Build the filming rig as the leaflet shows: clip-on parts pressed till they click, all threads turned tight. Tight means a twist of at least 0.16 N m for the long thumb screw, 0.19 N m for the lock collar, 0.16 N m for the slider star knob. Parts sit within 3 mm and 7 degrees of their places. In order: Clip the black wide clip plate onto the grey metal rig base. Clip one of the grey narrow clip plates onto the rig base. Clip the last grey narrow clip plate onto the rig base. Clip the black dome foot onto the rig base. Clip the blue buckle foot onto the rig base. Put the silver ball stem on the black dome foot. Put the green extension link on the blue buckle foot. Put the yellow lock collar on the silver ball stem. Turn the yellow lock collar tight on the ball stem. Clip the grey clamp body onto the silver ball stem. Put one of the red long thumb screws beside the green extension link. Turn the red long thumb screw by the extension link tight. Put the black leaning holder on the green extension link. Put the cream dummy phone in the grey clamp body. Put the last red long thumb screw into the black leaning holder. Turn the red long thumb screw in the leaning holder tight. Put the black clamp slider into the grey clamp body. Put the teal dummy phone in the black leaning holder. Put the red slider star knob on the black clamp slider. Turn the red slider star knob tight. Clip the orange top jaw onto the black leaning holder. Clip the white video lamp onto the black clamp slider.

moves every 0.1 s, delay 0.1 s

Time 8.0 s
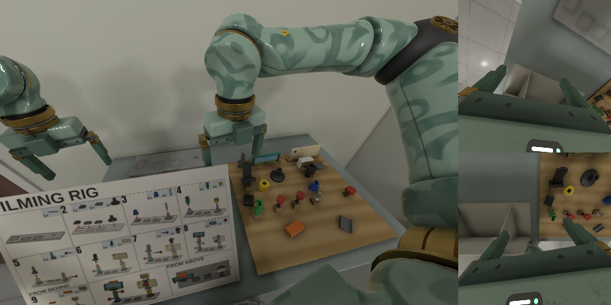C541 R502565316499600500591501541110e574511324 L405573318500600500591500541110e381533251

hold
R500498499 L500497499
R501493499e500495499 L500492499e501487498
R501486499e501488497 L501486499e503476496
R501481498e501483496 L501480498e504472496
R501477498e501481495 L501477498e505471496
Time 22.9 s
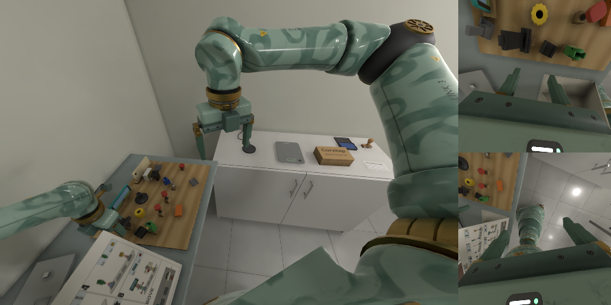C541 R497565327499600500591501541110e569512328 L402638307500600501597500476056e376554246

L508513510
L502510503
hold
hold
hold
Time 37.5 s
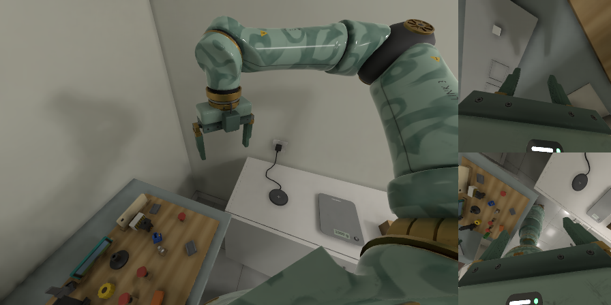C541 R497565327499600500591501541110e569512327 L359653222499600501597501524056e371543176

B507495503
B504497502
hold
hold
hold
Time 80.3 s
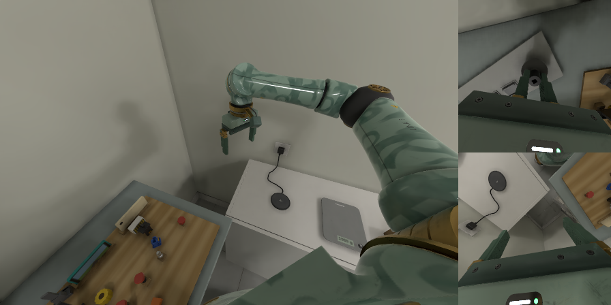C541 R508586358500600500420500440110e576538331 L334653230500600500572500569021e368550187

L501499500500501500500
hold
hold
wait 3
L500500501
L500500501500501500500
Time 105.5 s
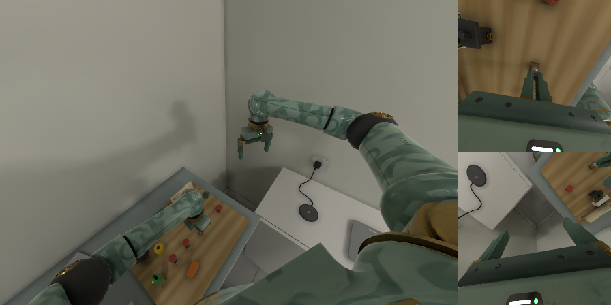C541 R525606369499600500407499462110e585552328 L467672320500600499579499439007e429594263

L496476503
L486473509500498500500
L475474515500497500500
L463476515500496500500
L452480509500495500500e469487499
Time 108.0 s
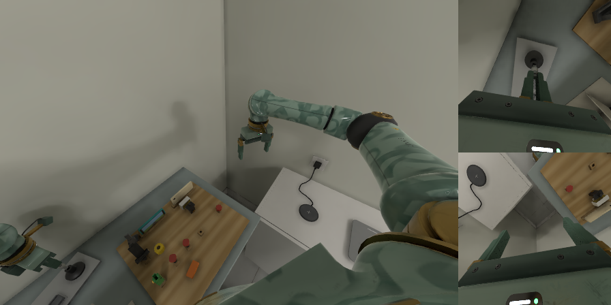C541 R525606369499600500407499462110e585552328 L351657286500600500596500473007e375577222

hold
hold
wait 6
L501499500501500500500
L501501500
L501503500
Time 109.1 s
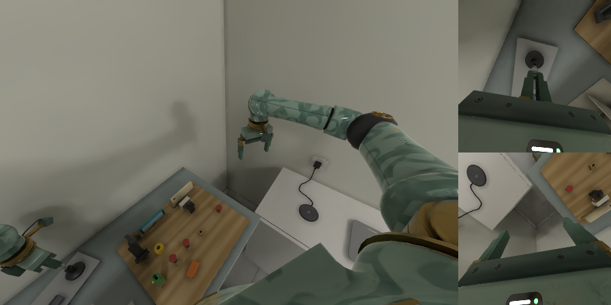C541 R525606369499600500407499462110e585552328 L352658286500600501596500472007e375577221

L501504500
L500505499
L500505499
L500504500
L500505500
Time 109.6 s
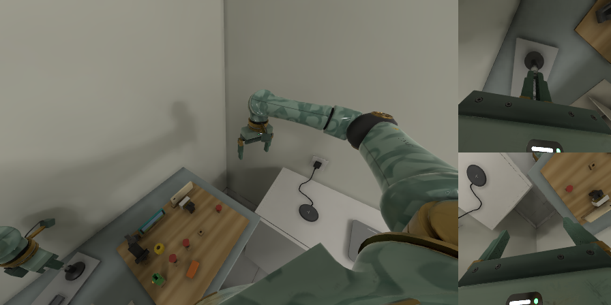C541 R525606369499600500407499462110e585552328 L352660286500600501596501473007e376579222

L500505500
L501504500
L501504500
L501504499
L500502499500500499500
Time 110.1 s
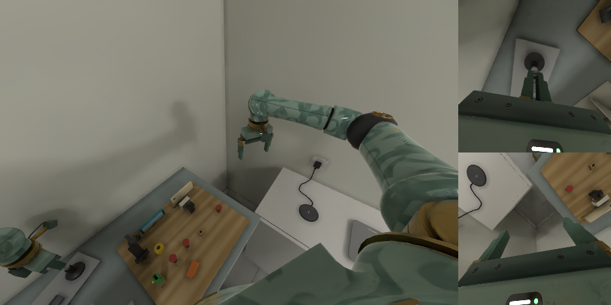C541 R525606369499600500407499462110e585552328 L352663286499600501596501473007e377580223

hold
hold
L501500500500500500515
hold
L500499500
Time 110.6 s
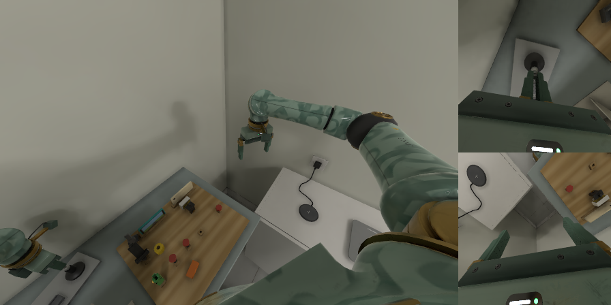C541 R525606369499600500407499462110e585552328 L352663286500600501596500472009e377580223

hold
hold
hold
hold
hold
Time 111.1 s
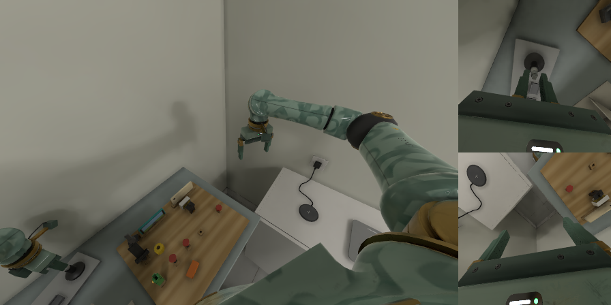C541 R525606369499600500407499462110e585552328 L352663286500600501596500472022e377580224

hold
L501492499
L501486499
L500490499
hold
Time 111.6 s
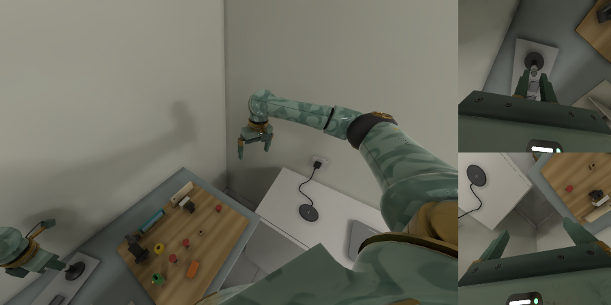C541 R525606369499600500407499462110e585552328 L352660286500600501596500472022e376579222

L500499500
hold
B500501501
B498505506
B494514516
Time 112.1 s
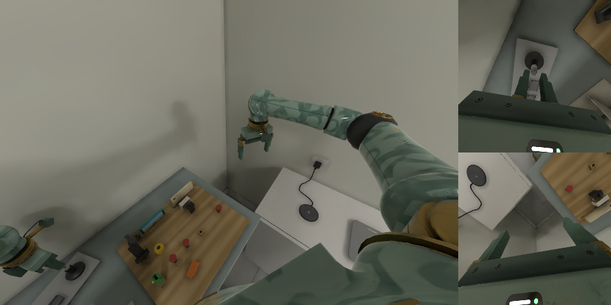C541 R525606369499600500407499462110e585552327 L352659286500600501596500473022e376578222

B489523527
B486529535
B484533539
B484533538
B486530535
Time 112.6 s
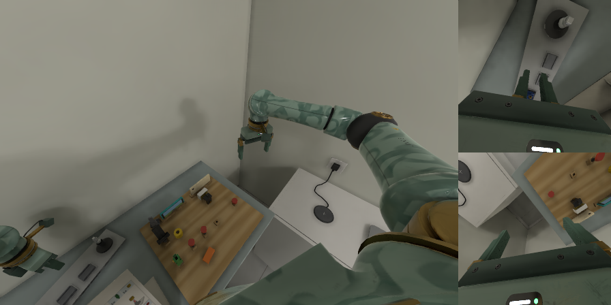C541 R525606369499600500407499462110e585552328 L352659286500600501596500472022e376578222

B489524528
B493516519
B497507509
B498507508
B497515515
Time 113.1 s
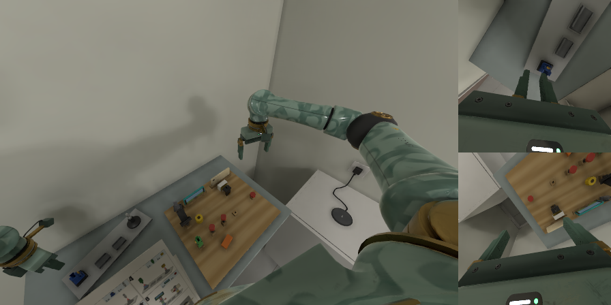C541 R525606369500600500407500462110e586552328 L352659286501600501596500472022e377578223

B494524526
B492532535
B491537539
B491537539
B491532535
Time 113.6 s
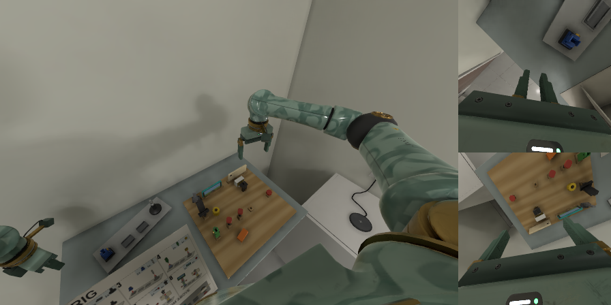C541 R525606369499600500407499462110e586552328 L352659286500600501596500473022e377578222

B493525528
B496516518
B499508509
B500509509
B500518519
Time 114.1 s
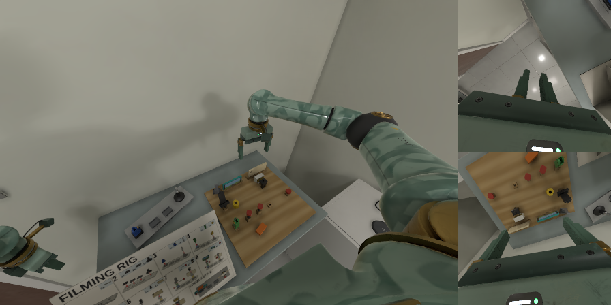C541 R525606369500600500407500462110e586552328 L352659286501600501596500472022e377578223

B499529530
B498537539
B497541542
B498539541
B499533534
